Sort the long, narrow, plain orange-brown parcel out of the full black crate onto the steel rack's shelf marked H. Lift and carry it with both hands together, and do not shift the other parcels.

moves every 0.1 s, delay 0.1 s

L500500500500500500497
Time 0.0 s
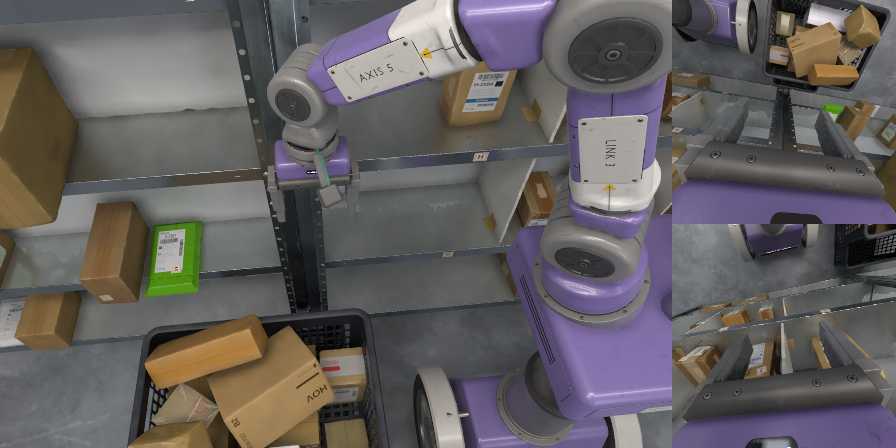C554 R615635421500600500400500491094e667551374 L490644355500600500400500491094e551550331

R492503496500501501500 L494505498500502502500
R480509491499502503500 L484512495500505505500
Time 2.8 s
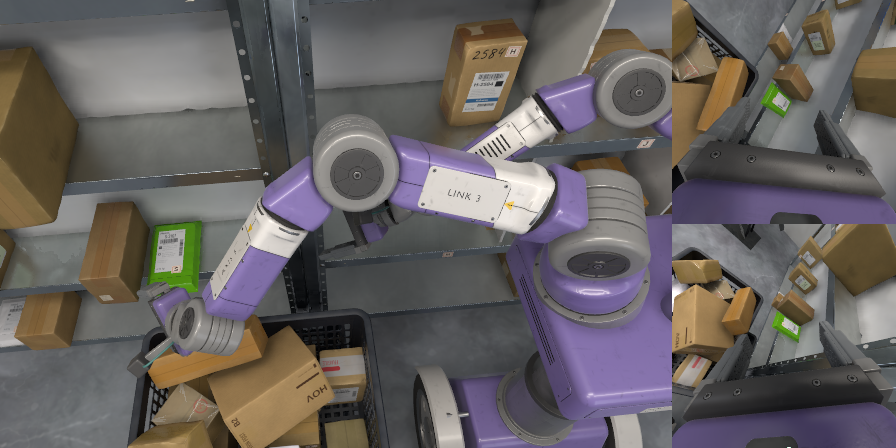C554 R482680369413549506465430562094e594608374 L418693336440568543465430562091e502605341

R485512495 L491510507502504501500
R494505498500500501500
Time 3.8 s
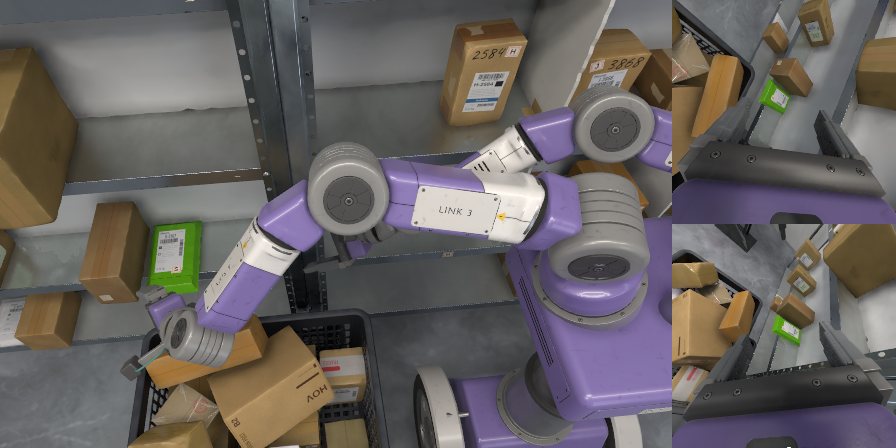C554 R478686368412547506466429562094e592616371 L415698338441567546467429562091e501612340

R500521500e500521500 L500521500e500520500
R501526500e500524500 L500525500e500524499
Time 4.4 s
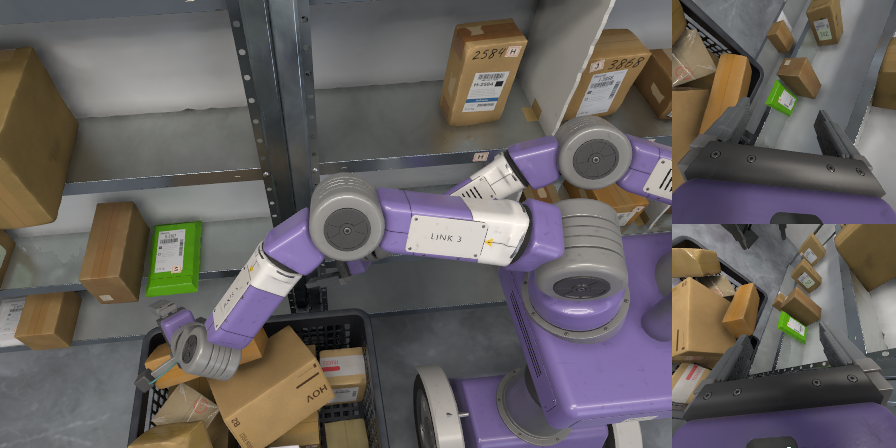C554 R478701368412548506466429562094e592630371 L415713338441567546468429562091e500626340

R500522500e500523500 L500522500e500522500
R500523500e500523500 L500522500e500523500
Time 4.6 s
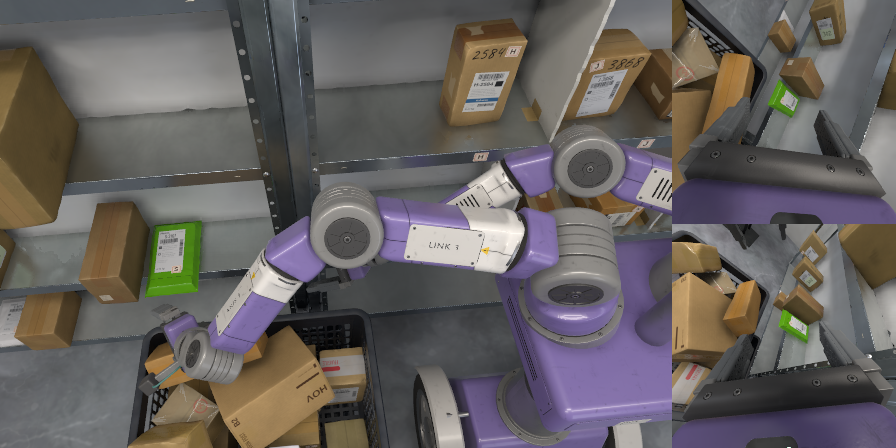C554 R478706368412547506466429562094e592635371 L415718338441567546468429562091e500631340

R500522500e500522500 L500522500e500522500
R500522500e500522500 L500523500e500522500
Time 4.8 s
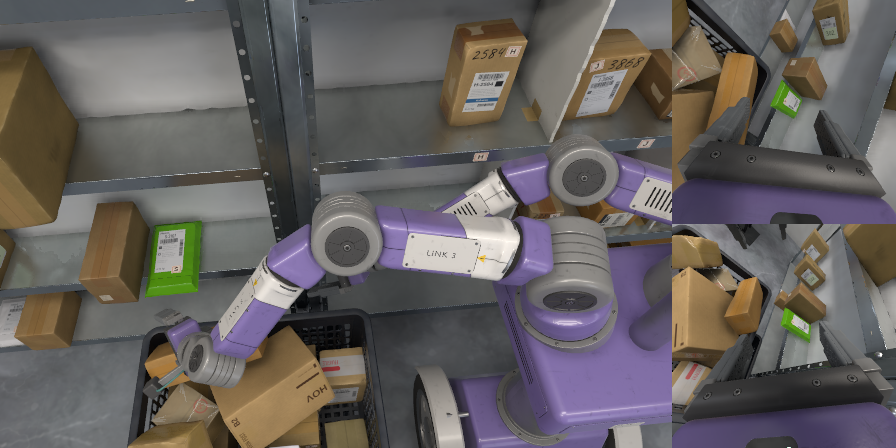C554 R478711368412547506466429562094e592640371 L415723338441567546468429562091e501636340

R500521500e500521500 L500522500e500521500
R500520500e500520500 L500520500e500520500
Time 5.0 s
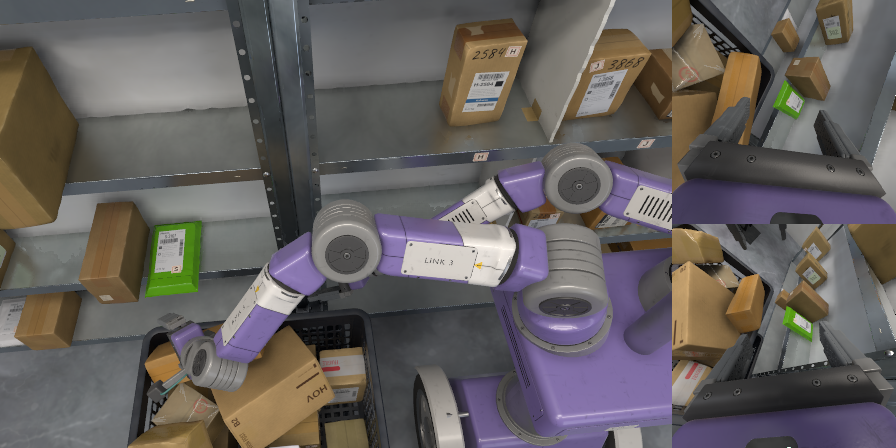C554 R478716368412547506466429562094e592645371 L415728338441567546468429562091e500640340

R500519500e500520500 L500519500e500519500
R500521500e500521500 L500520500e500521500
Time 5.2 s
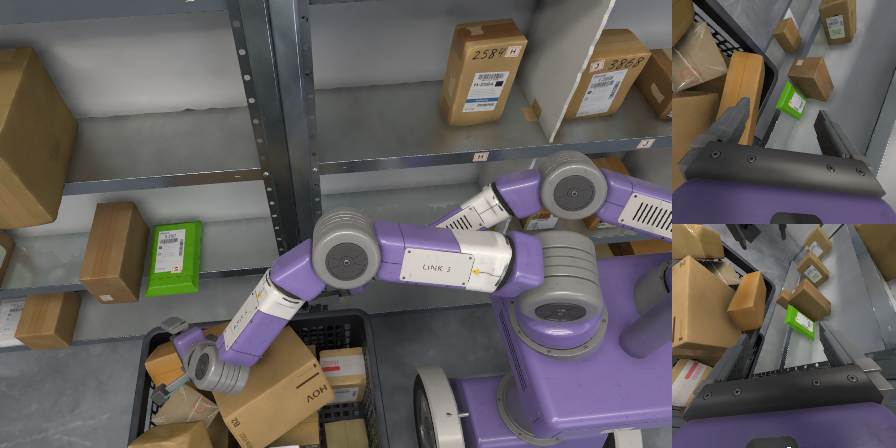C554 R478720368412547506466429562094e592649371 L415732338441567546468429562091e500645340

R500522500e500522500 L500522500e500522500
R500521500e500521500 L500521500e500522500
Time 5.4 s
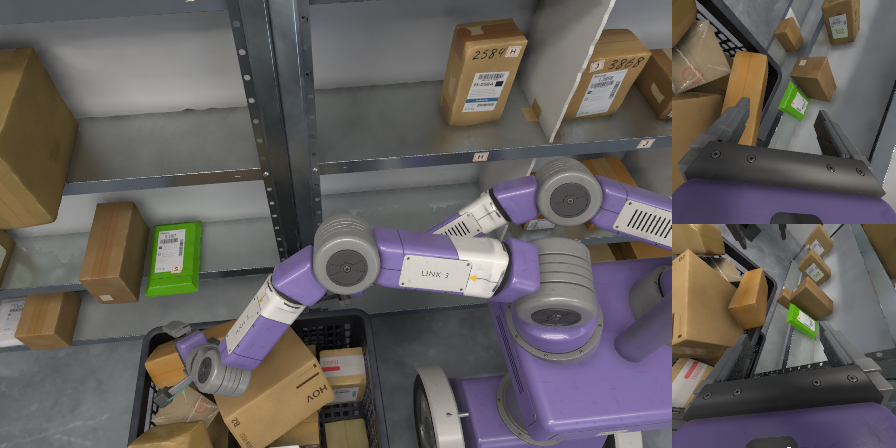C554 R478725368412547506466429562094e592653371 L415736338441567546468429562091e500649340

R500522500e500522500 L500522500e500522500
R500523500e500523500 L500522500e500522500
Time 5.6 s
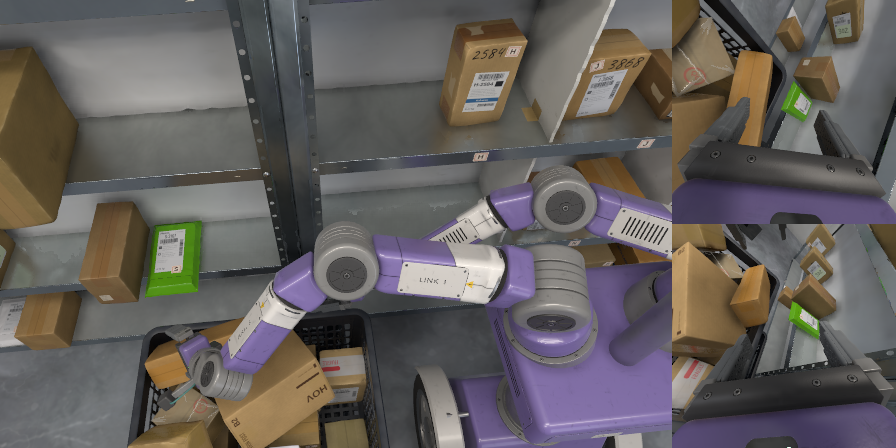C554 R478729368412547506466429562094e592658371 L415741338441567546468429562091e500654340

R500522500e500522500 L500522500e500522500
R500521500e500521500 L500522500e500522500
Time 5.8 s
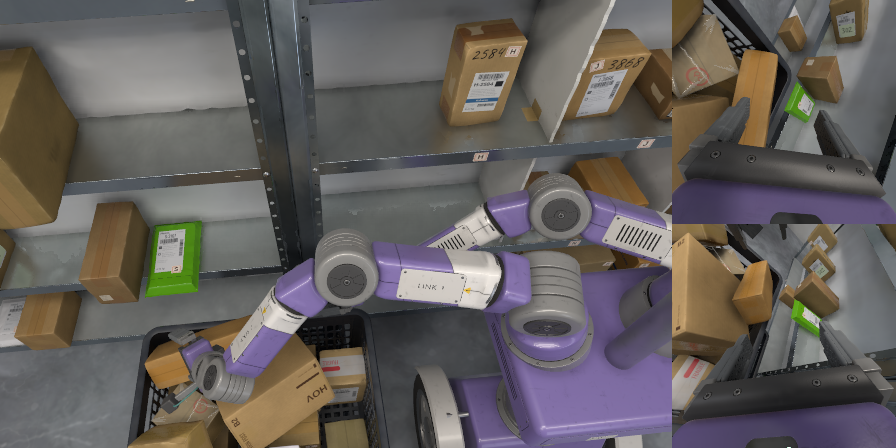C554 R478734368412547506466429562094e592663371 L415746338441567546468429562091e500659340

R500522500e500522500 L501522500e500522500
R500522500e500523500 L500522500e500522500
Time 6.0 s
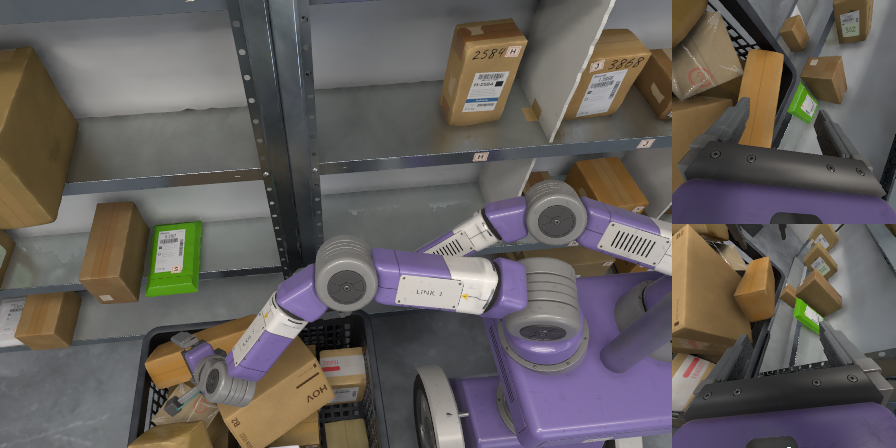C554 R478739368412547506466429562094e592668371 L415751338441567546468429562091e501663340

R500523500e500523500 L500523500e500523500
R500522500e500522500 L500522500e500523500
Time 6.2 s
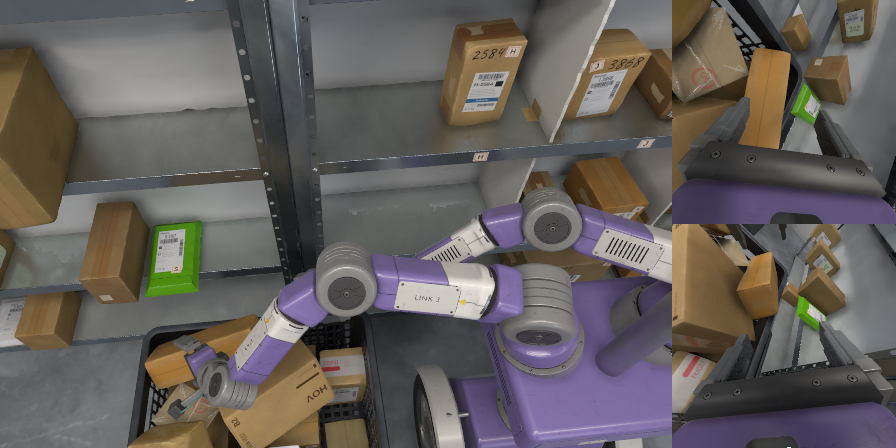C554 R478743368412547506466429562094e592673371 L415756338441567546468429562091e501668340

R500521500e500521500 L500521500e500521501
R500517500e500517500 L500517500e500518500
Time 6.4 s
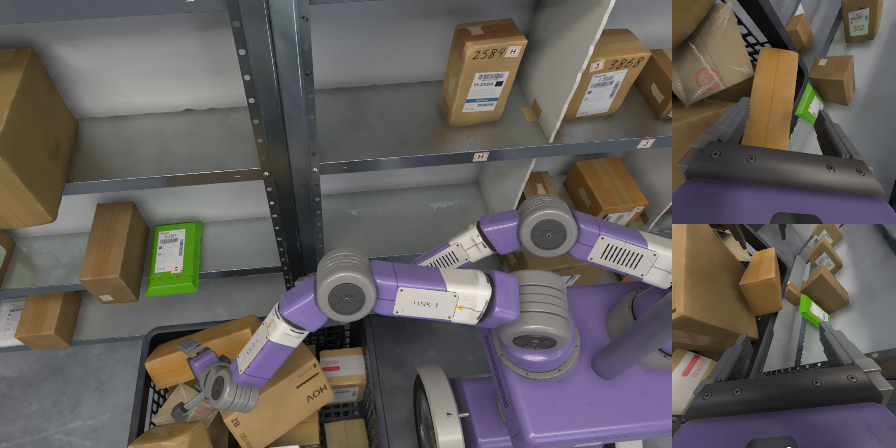C554 R478748368412547506466429562094e592677371 L415760338441567546468429562091e501673340

R500513500e500513499 L500512500e501514500
R500508500e500508498 L500508500
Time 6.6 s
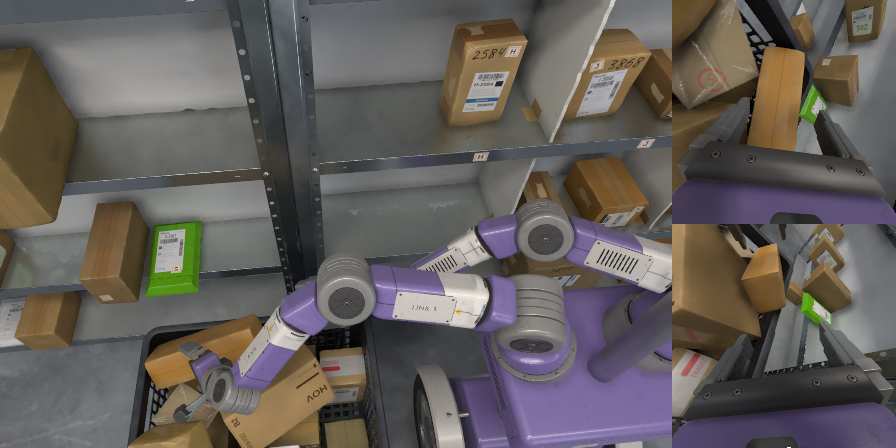C554 R478752368412547506466429562094e592681371 L415764338441567546468429562091e501677340

Re500503499
R500500500
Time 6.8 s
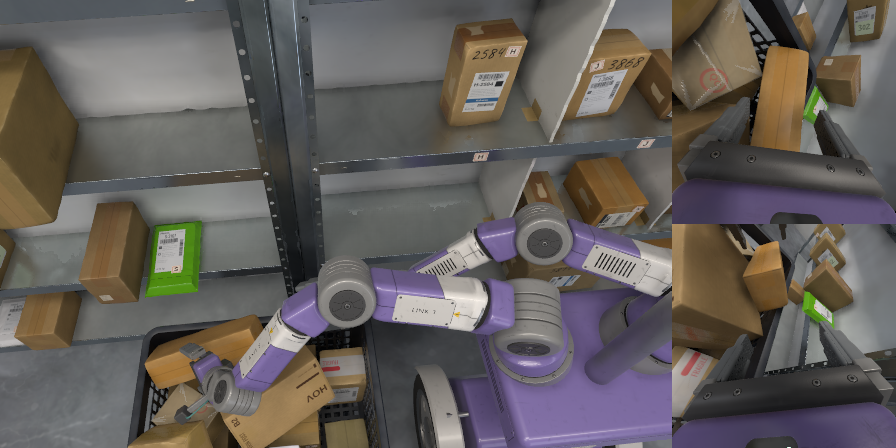C554 R478753368412547506466429562094e592683371 L415765338441567546468429562091e501679340

hold
L500502500
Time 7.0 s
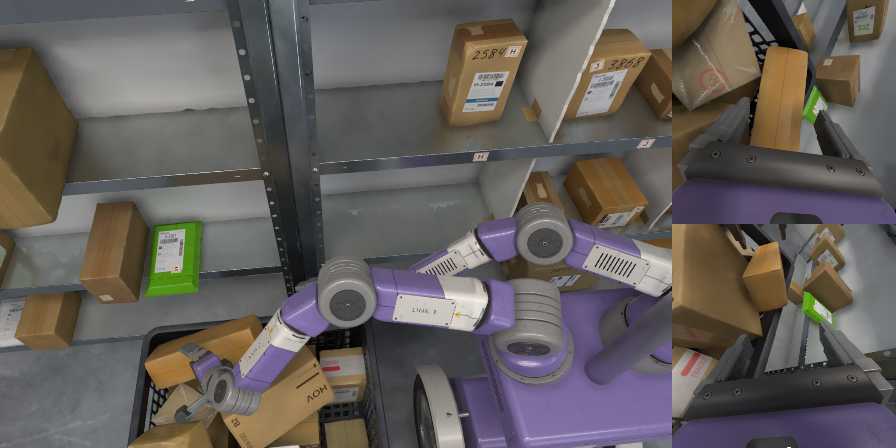C554 R478753368412547506466429562094e592683371 L415765338441567546468429562091e501679340

hold
R499501500 L499502500
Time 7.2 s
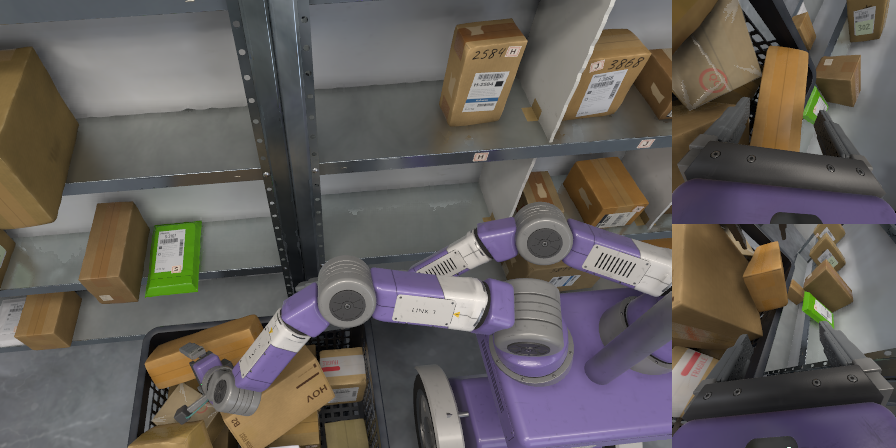C554 R478753368412547506466429562094e592683371 L415765338441567546468429562091e501679340

R498506496500499500500 L493509504
R497511492499498501500 L486517509501500500500
